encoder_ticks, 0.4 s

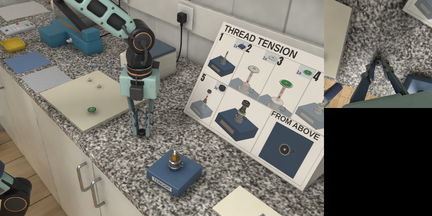R joints 18 54 21 84 -23 48 -60, 601 -40 27, -1 0 -100, 95 -31 -1, 23. Torso joints 378. Base. Camera 551 -778 621, 12 81 -58, 99 -15 0
2248,2657,2287,2998,1785,2590,1363,23,378,0,0,2048

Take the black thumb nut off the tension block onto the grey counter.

2247,2661,2286,2998,1784,2587,1364,13,378,0,0,2048
